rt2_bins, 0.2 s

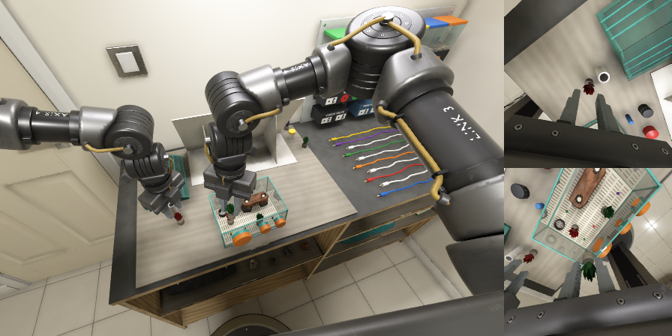R 413 0 989, -16 7 -99, -46 -89 1, 24. L 477 168 917, 0 0 -100, 82 -57 0, 27. Base. Head -9 49. Camera 128 -10 1463, 65 -10 -75, -15 -99 0

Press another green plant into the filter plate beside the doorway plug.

0 126 133 121 128 128 128 253 128 128 128 128 128 128 191 128 128 128 128 128
